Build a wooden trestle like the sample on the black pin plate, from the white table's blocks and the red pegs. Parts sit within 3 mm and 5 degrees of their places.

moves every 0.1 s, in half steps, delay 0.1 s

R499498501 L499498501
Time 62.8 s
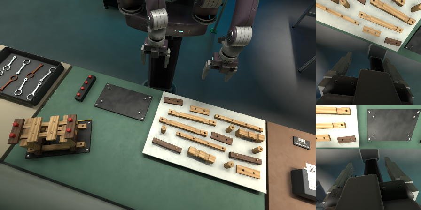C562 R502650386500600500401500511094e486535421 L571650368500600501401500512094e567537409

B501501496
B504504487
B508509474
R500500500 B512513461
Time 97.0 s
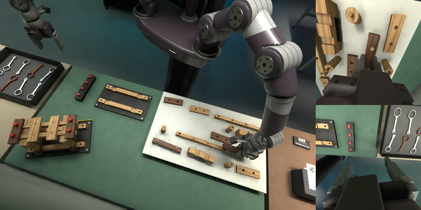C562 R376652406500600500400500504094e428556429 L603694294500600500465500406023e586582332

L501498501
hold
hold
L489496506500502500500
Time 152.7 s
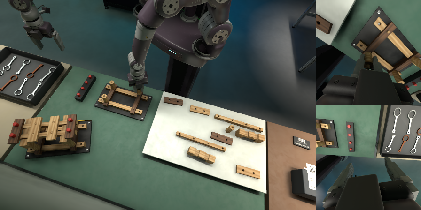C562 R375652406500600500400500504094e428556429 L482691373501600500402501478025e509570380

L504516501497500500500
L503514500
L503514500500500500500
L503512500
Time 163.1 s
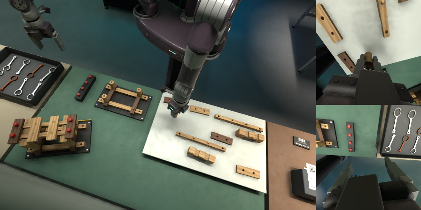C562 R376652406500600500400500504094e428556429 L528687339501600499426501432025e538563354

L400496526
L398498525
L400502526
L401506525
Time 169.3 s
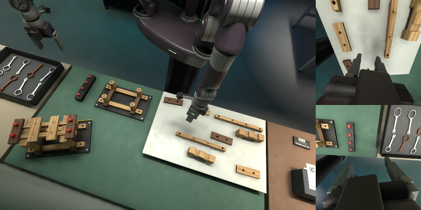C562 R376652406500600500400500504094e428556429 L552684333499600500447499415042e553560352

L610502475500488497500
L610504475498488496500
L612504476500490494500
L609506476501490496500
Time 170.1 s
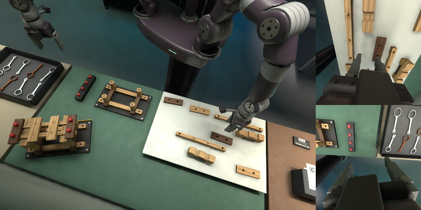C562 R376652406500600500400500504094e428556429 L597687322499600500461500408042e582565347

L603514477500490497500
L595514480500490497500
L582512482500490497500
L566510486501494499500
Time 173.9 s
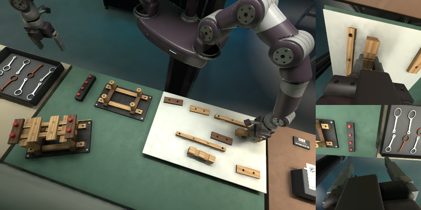C562 R376651405500600500400500504094e428556429 L625697316500600500470500405030e600582345

L446478519500514500500
L454488516499510501500
L475494510500506503500
hold
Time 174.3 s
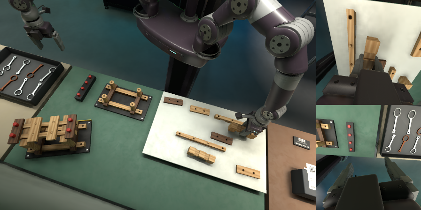C562 R376652406500600500400500504094e428556429 L614692320500600500461500408030e594574346

hold
hold
L488496505499504499500
R500500503 L472494510499506499500
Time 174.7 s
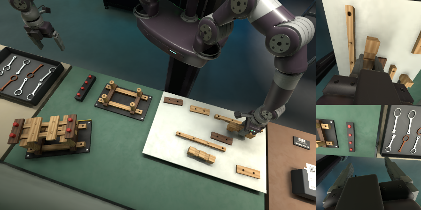C562 R376651406500600500400500504094e428556429 L613692320499600500460500408030e593574346

L450492517500512500500
L429488526500518500500
L411486531500522500500
L401484533501524501500
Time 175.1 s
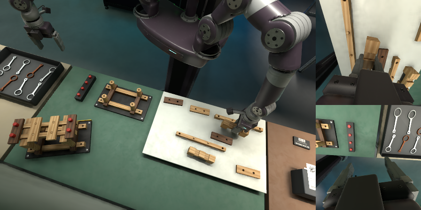C562 R376652406500600500400500504094e428556429 L603691323501600500452500412030e587570347

L397484535500524503500
L397484535500524503500
L399482533500524503500
L397482535500524503500
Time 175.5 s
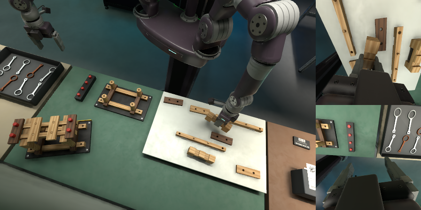C562 R376652406500600500400500504094e428556429 L581688330501600500437500422030e574564349

L397482535500524503500e429480523
L397482535501526501500e427484529
L396482533501526501500e430484529
Re499500499 L396482533500524503500e432482526
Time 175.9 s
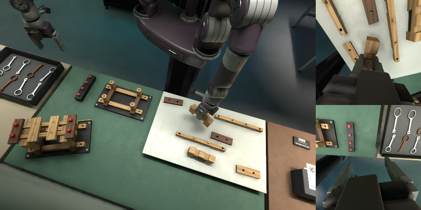C562 R376652406500600500400500504094e428556429 L559684336501600500424501435030e558559353

L396482536502524504500
L396482536502526504500
L394482535502526504500
L394482535503524503500
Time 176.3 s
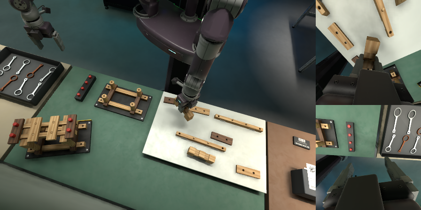C562 R376652406500600500400500504094e428556429 L540681343501600500414501449030e543556359

L396482536503524503500
L396482536502524504500
L396484536502526504500
L397486535501526501500
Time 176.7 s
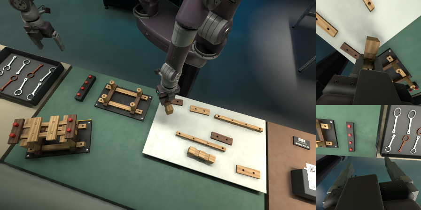C562 R376652406500600500400500504094e428556429 L515677350501600499405500467030e531554366

Re500502500 L397486535501524501500e456512528
L397488535503524503500
L397494535503526503500
L397498535502526504500
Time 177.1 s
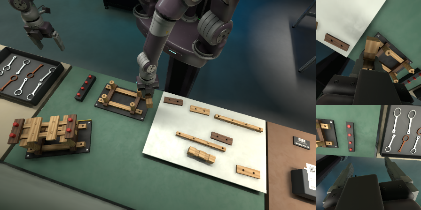C562 R376652406500600500400500504094e428556429 L492675357501600500401501486030e521556373

L397502535500524503500
L397504535500524503500
L397506535501526501500
L399506533501526501500
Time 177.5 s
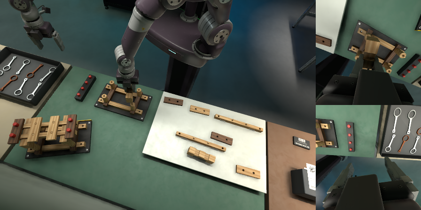C562 R375652406500600500400500504094e428556429 L470676364501600499400501505030e509562377

L406508531500524503500
L414508528500520503500
L431506524501516501500
L446506519501514501500
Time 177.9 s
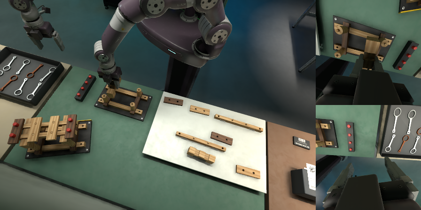C562 R375652406500600500400500504094e428556429 L449678371501600499402501522030e497572381

L465504512500510503500
L481500507500506503500
L492498503
hold
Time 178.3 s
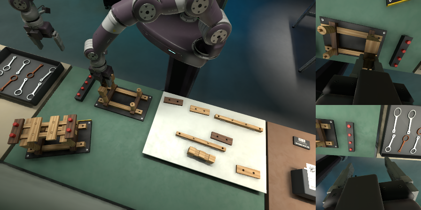C562 R375652406500600500400500504094e428556429 L440679373501600500404501530030e493577382

L503498500500500500500
hold
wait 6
L504496498
hold
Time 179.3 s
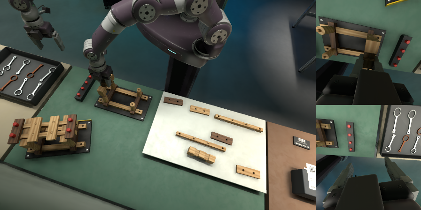C562 R375652406500600500400500504094e428556429 L440679373501600500405501530030e492577382

hold
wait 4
L503504500
L504510501
L504514501
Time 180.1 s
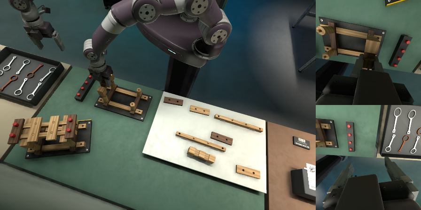C562 R375652406500600500400500504094e428556429 L440679373501600500405501530030e492578382

L503514500500500500500
L503514500
L503512500
L503510500
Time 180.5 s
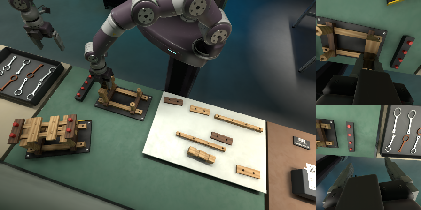C562 R375652406500600500400500504094e428556429 L440683373501600500405501530030e491580382

L504506501
L504502501
hold
hold
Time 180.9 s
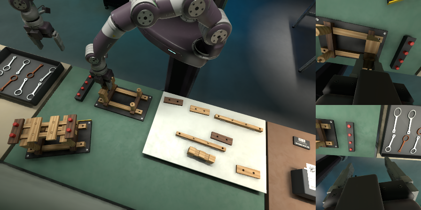C562 R376652406500600500400500504094e428556429 L440685373501600500405501530030e491581382

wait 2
L503502500500500500515
L504502501500500500512
hold
L503496500
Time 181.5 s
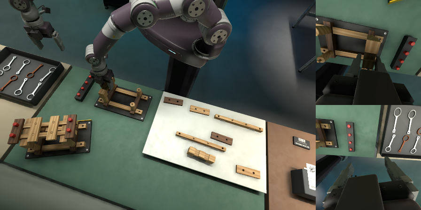C562 R375652406500600500400500504094e428556429 L440685373502600500405501530042e491582382

L503490500
L503478500
L507464498500498500500
L515450492500496500500
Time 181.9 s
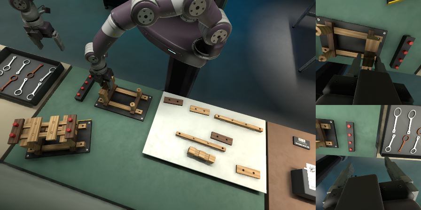C562 R375652406500600500400500504094e428556429 L440682373501600500404501530042e491580382

L533454478500490503500
L556474461500480503500
L575494449500474500500
L585504439500470500500
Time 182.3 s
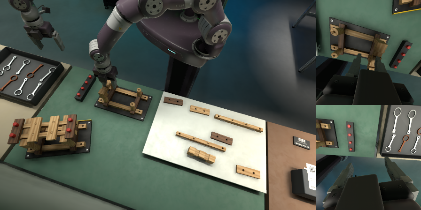C562 R376652406500600500400500504094e428556429 L449675367499600500402499519042e497571379

L589506435499468499500
L591506436499468499500
L592506438499470499500
L594506436500470497500
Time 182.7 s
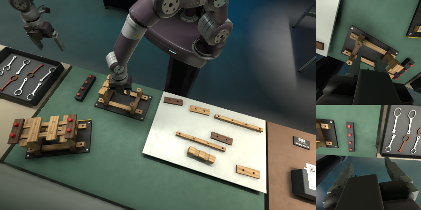C562 R375652406500600500400500504094e428556429 L467676354499600500400499496042e506565372

Re500502497 L592504435500468497500e547492462
L594504436499468499500
L594504436499468499500
L594506436499468499500
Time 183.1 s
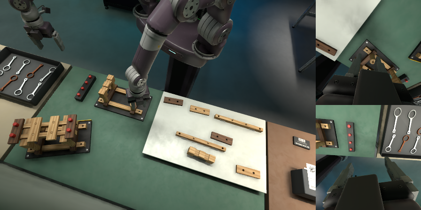C562 R376652406500600500400500504094e428556429 L487678341499600500404499473042e517562364

L592506435499468499500
L592506435499468499500
L594508436499468499500
L594510436499468499500
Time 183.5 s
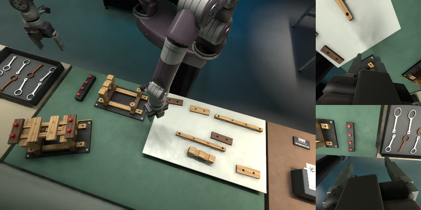C562 R376652406500600500400500504094e428556429 L506679327499600501413499451042e527561355

L594512436500468497500
L594512436500470497500
L592514438497470497500
L591516436497468497500
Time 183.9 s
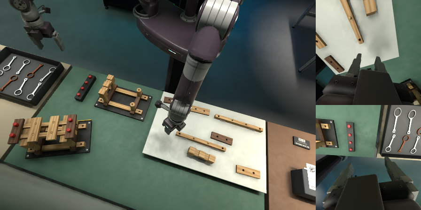C562 R376652406500600500400500504094e428556429 L526682314499600501427500432042e538563346

L591520436499468499500
L592522438499470499500
L588522442499470499500
L583522445499472499500
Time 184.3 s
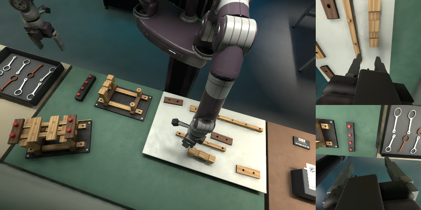C562 R376652406500600500400500504094e428556429 L545686301499600501444500417042e549568337

L571520453500476497500
L557516462500480497500
L542512473499486499500
L526506483499492499500
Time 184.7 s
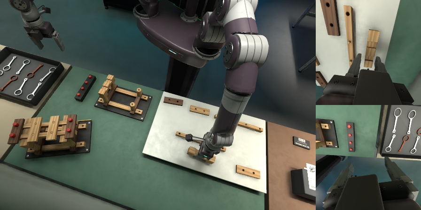C562 R376652406500600500400500504094e428556429 L559690292499600501459501409042e558575331

L515502492499496499500
L507500498
hold
hold
